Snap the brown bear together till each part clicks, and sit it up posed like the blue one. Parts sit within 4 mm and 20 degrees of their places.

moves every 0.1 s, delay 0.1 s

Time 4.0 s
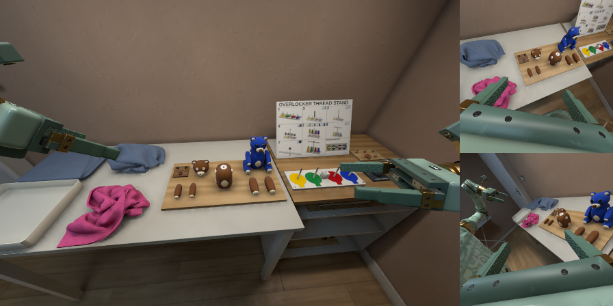C538 R562559307410528533542531585110e617599241 L435548318529577557589501454110e368546256

hold
R500497499e505494496 L500497499
R500490499e512481490 L500490498e500492499
R500483498501500500500e516469486 L500482498501500500500e501484497
R500476498e516462486 L500476498e502480499
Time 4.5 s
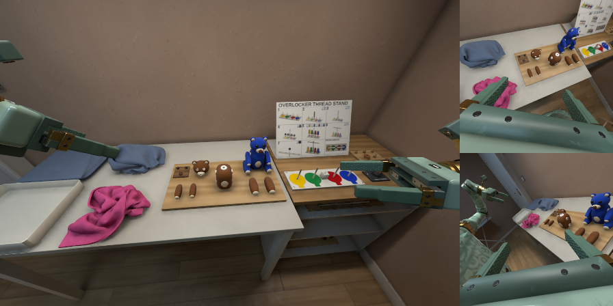C538 R562559308410528533542531585110e620597240 L435547318529577557589501454110e368547257

R500471498e516458489 L500471498e503478503
R500474500e512462491 L500474500e503478501
R500478500e508467492 L500477500e502479500
R500480500e506469493 L500480500e502480498
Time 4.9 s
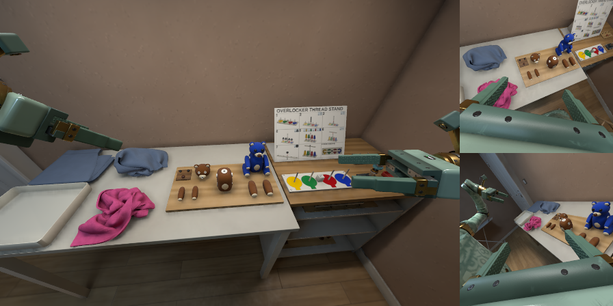C538 R562557312410528533541531586110e626590240 L435546322529577557589501454110e369547261

R501479500e506468493 L500479500e502479498
R500479500e506469493 L500480500e501479498
R500480500e506469493 L500480500e501479498
R500481500e507468493 L500481500e501480498
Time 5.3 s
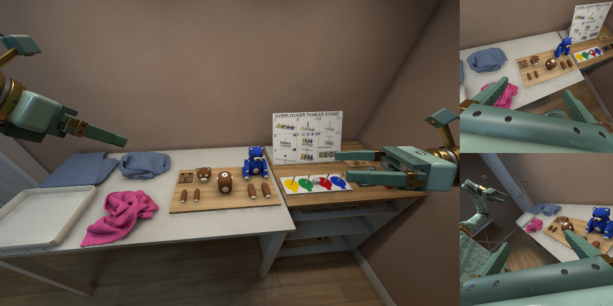C538 R563558315410528533541531586110e629586241 L436546326529577557589501454110e370548264

R500485500e506469492 L500484501e501482497
R500491501e505475492 L500491501499500500500e500486496
R501498501499500500500e504486495 L500498500
L500500500500500500500
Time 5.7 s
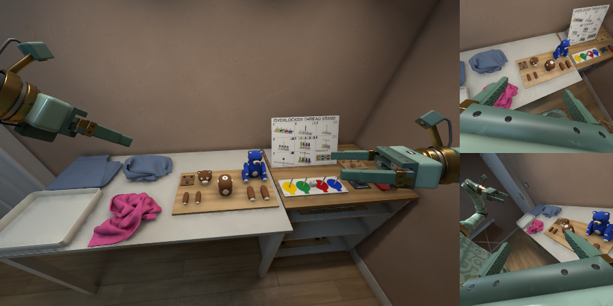C538 R563560318410528533541531586110e632581240 L436549329529577557589500454110e371548265

hold
hold
L500499499
L500500499500499500500
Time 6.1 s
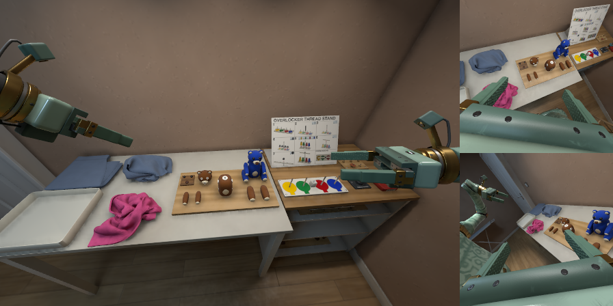C538 R563560318410528533541532585110e632580240 L436548329529577557589501454110e371547265

L501505501497496498500
L502513504493491494500
L502522506489486490500
L503531507486480487500e500503500
